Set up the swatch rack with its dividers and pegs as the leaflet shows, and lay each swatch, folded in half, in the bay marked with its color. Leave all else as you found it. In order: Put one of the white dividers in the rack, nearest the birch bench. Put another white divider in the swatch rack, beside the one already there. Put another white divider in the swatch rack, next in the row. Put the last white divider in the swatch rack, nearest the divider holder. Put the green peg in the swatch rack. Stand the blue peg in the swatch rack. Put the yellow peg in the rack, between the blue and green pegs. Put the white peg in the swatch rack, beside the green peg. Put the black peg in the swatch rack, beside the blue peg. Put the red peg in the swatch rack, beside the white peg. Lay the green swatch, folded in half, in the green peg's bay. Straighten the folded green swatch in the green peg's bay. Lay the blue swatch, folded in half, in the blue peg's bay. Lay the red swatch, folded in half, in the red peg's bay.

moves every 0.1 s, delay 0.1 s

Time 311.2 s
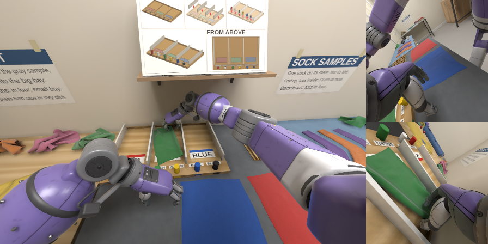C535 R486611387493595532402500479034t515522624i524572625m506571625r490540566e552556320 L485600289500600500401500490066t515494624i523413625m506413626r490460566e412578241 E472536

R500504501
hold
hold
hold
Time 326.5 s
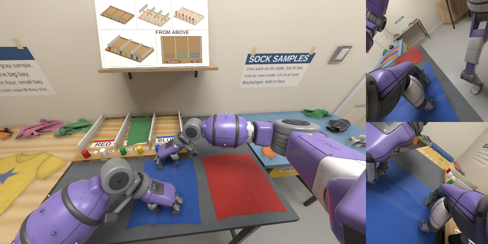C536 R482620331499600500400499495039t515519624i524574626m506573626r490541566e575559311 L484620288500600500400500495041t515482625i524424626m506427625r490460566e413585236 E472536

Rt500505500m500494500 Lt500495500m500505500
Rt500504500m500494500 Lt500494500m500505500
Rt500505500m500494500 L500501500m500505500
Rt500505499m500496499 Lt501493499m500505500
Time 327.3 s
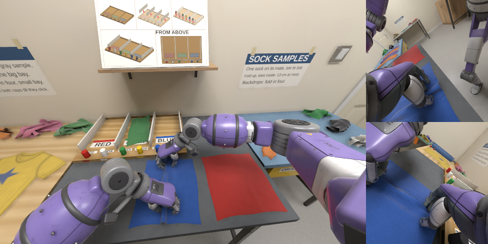C536 R482620331500600500400500495027t516527625i524572625m507567625r490541566e575559311 L484620288500600500400500495025t515472624i524424626m506440625r490460566e413585236 E472536

Rt499506499 Lt500497500m500505500
Rt500507499 Lt500496500m500505500
R500502500t500509498i499497500m500497500 Lm500506500
Rt501515495i499493499m499494498r500500497 Lt500496500m500501499
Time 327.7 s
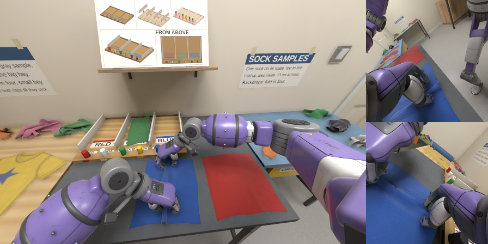C536 R482620331501600500400501495026t515528625i524572625m507567625r490541566e575559311 L484620288500600500400500495019t515469624i524425626m506444626r490460566e413585236 E472536

Rt502520493i499491498m499491497 Lt500496500
Rt501515495i499492498m499492497r500500497 Lt500495500
Rt500507498r500500497 Lt500495500
R500501500t500503499i500497499 Lt500494500m500501500
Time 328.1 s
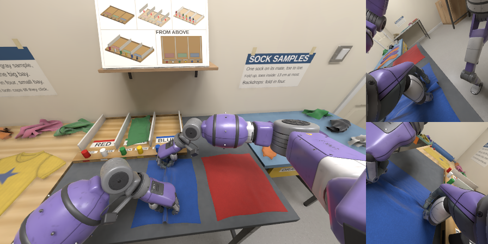C536 R482620331500600500400500495000t517547619i523564624m506560623r490541562e575559311 L484620288500600500400500495017t515466625i524424626m506443626r490460566e413585236 E472536

R500502500t500503499i500497500m500496499r500500497 Lt500493500
Rt500504499r500501497 Lt500495498i500503499m500503499
Ri500497500 L501502500t501486495i500507499m500508497r500500498
Rt500505499m500495499r500501497 L501501500t502479492i499511498m499512495r500500497
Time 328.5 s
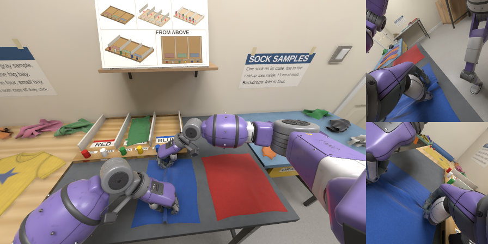C536 R482620331500600500400500495000t517547620i523562624m506559623r490541559e575560311 L483620288499600500400499495015t515464625i524427625m506443626r490460566e413585236 E472536

Ri500496499r500501498 Lt502479492i499510499m499512495
Rt500506498m500494498 L500501500i499506499r500500497
Rr500501499 Lr500500497
Rm500494498
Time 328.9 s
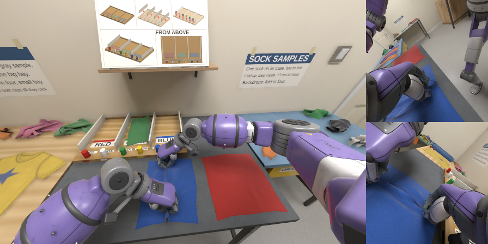C536 R482620331500600500400500495000t517548620i523562624m506559624r490542556e575559311 L484620288500600500400500495001t516456623i523435624m506445625r490460562e413585236 E472536

Ri499496499 L500502500r500500497
Lm499510495
Lr500499497
Rt500507498
Lr500499498
Rt500507497i500495499m500494498 Lr500499499
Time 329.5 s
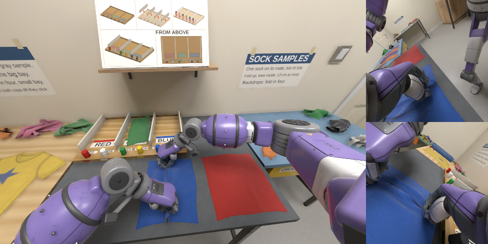C536 R482620331500600500400500495000t517548621i523562624m506558624r490543556e575559311 L484620288500600500400500495000t516455623i523435624m506445625r490459557e413585236 E472536

Rm500493498 Lr500499499
Lr500499499
Rt499507497m500493497 Lr500499499
hold
R501502500t498496501i500502500m500502499r500499502 L500500500
R501501500t497475504i501516501m500518501r500499505
R501500501t497462504i500524501m500524501r500496507 L500499500
R500498500t498465502i500522500m500522501r500498507 L500498500
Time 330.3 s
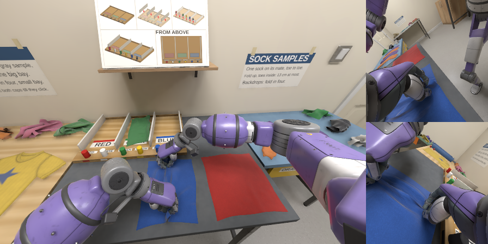C536 R482620331500600500400500495007t517542622i523565625m506562624r490542558e575559311 L484620288500600500400500495000t517454622i523436624m506445625r490457556e413585236 E472536

R500496500t500476500i500515500m500515500r500499506 L500495500
R500494500t500490499i500505500 L500494500
R500493500t500497500i500501500 L500493500t499490496
R499493500i500499500 L500493500
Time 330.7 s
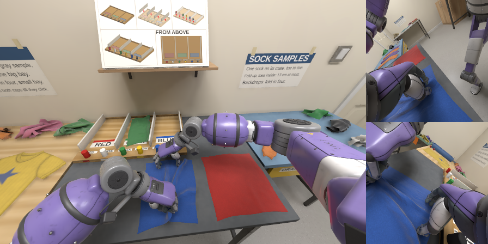C536 R482619331500600500400500495066t515506625i524588625m507586625r490540566e575559311 L484618288500600500400500495000t518452621i523436624m505447625r490457556e413585236 E472536

R499493500t500501500 L500493500
R500493500 L500493500m500509496
R501493500 L500493500
R500493500 L500493500
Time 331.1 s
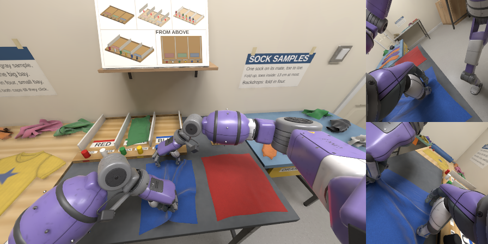C536 R482616331500600500400500495066t515507624i524587625m507587625r490540566e576558311 L484615288500600500400500495000t519451621i523436624m506447625r490457556e412584237 E472536

R500493500 L500493500t498490496i500503500
R500494500 L500494500
R500496500 Li500503499m499510495
L500499500t498489495
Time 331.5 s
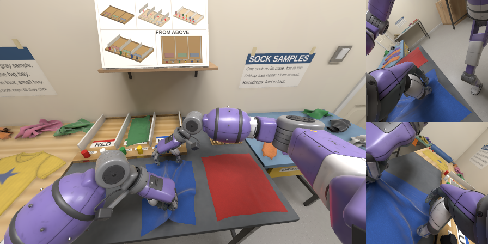C536 R482613331500600500400500495065t515507624i524587625m507587625r490540566e576557312 L484612288500600500400500495000t519451622i523436625m506447625r490457556e412583238 E472536

Li500504499
hold
hold
hold
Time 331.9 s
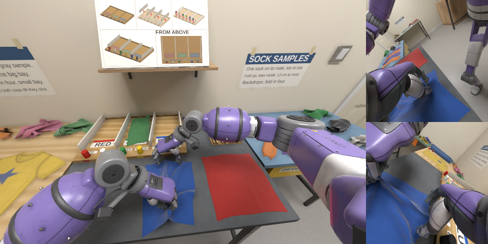C536 R482612331500600500400500495065t515507624i524587625m507587625r490540566e576556312 L484612288500600500400500495000t519450622i523435624m505449625r490457556e412583238 E472536

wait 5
R501503495500501501500t500498500i500501500m500501500 L500502501
R502506490 L500505501500501499500
R503507488500500501500 L500506501
R502507488500500501500i500501500 L500505502
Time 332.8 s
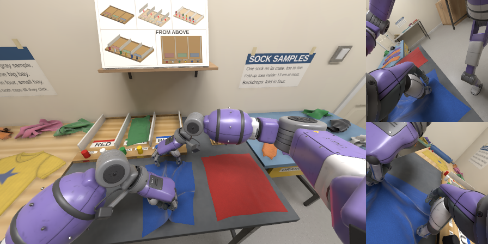C536 R483613329499600500400499496067t515506624i524588625m507588625r490540566e577557311 L484613288500600500400500496000t519450622i523435625m505449625r490457556e412583238 E472536

R501508493 L500504502
R501509498 L500503501
R501510500 L499503502
R500509500 L500503502
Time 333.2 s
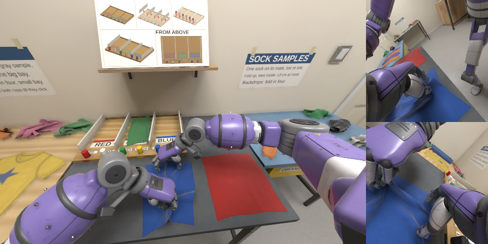C536 R483617326498600500400498496068t515505624i524589625m507588625r490540566e579558310 L484615289501600500400501496000t519450622i523435625m505449625r490457556e413584238 E472536

R499506500
L500500500
hold
hold
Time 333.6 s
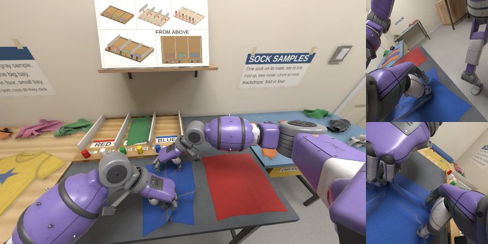C536 R483620325498600500400498496068t515505624i524589625m507588625r490540566e578559309 L484616290501600500400500496000t519450622i523435625m505449625r490457556e413584238 E472536

hold
R500501500
R500502500
R500502500
R500502500
hold
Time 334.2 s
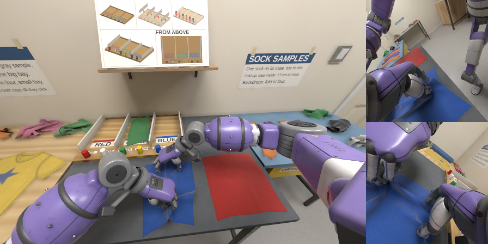C536 R483620326498600500400498496068t515505624i524589625m507588625r490540566e578560309 L484616290501600500400501496000t519450622i523435625m505449625r490457556e413584238 E472536

hold
Rt500497500i500503500m500503500
Rt500491500i500508500m500509500
R501502500t500484499i500513500m500514500
Rt500479496i500514499m500515500
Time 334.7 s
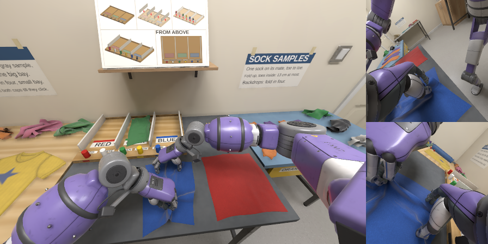C536 R483620326499600500400499496079t515500625i524594626m507594625r490540566e578560309 L484616290501600500400501496000t519450622i523435625m505449625r490457556e413584238 E472536

R501502500t501481494
Rt501487494m500507500
Rt500501500
Rt499506503m499507499
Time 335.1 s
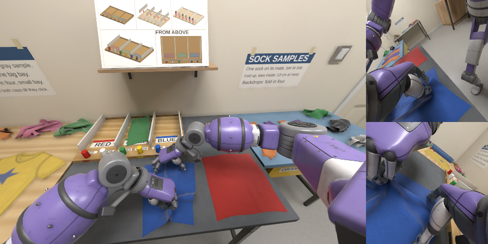C536 R483621326498600500400498496096t516480619i524606624m507603626r490540566e578560309 L483616290500600500400500496000t519450622i523435625m505449625r490457556e413584238 E472536

Rt501507504
Rt500504502m499506499
R499501500
hold
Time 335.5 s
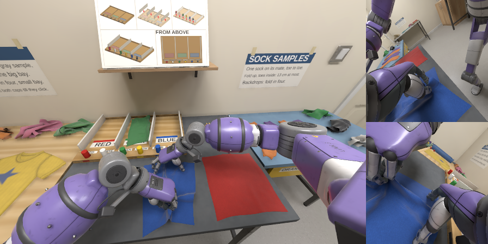C536 R483621325498600500400498496096t515486622i524606624m506609625r490540566e578560309 L484616290501600500400501496000t519450622i523435625m505449625r490457556e413584238 E472536

R500502500t500502501m500501500
Rt500503501
Rm501500501
hold
Rt499504501m501499501
hold
Rm500498500
R500502500
hold
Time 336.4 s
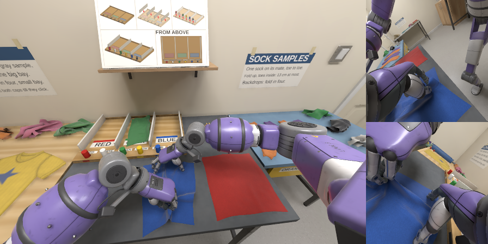C536 R483621326498600500400498496096t515487623i524606624m506608625r490540566e578560309 L483616290501600500400501496000t519450622i523435625m505449625r490457556e413584238 E472536

Rm500497501
hold
Rt500504501
Rm501496501
hold
hold
Rm500495501
hold
Rt500503500
R500502500
Rt500503500m500495500
hold
Rm500495500
Rt500502501m500496501
Rm500496501
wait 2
Rt501502500m500497501
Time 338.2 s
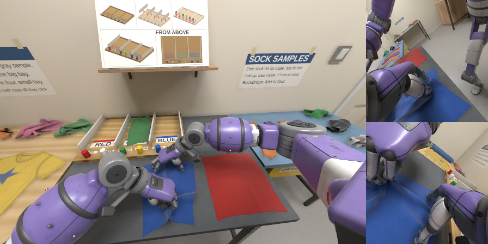C536 R483621326498600500400498496096t515490623i524606624m506606625r490540566e578560309 L484616290501600500400501496000t519450622i523435625m505449625r490457556e413584238 E472536

hold
hold
Rm500497501
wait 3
Rm500498501
hold
hold
Rt500502501
hold
hold
Rt500501500
Rm500499500
hold
hold
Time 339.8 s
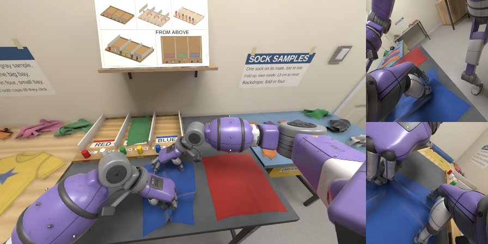C536 R483621326498600500400498496096t515491623i524606624m506606625r490540566e578560309 L484616290501600500400501496000t519450622i523435625m505449625r490457556e413584238 E472536

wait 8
Rm500499500
hold
hold
hold
hold
Rm499500501
hold
hold
hold
hold
Rt501501500
hold
hold
hold
hold
Rm500500499
hold
hold
Rm500500501
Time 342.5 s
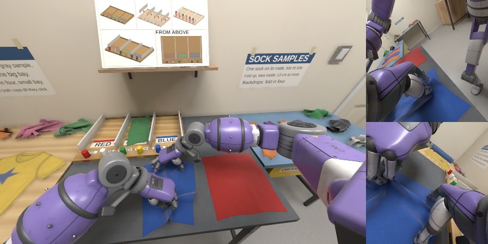C536 R483621326498600500400498496096t516491623i524606624m506606625r490540566e578560309 L484616290501600500400501496000t519450622i523435625m505449625r490457556e413584238 E472536

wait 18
Rt500501501
hold
hold
Rt500501500
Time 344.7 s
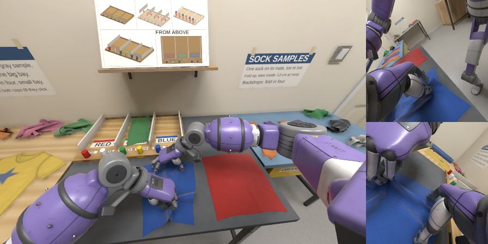C536 R483621326498600500400498496096t516491623i524606624m506606625r490540566e578560309 L484615290500600500400500496000t519450622i523435625m505449625r490457556e413584238 E472536

Rm500501500
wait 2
R500500500500500500500
R500498500
R500495500
R500493500t500498500
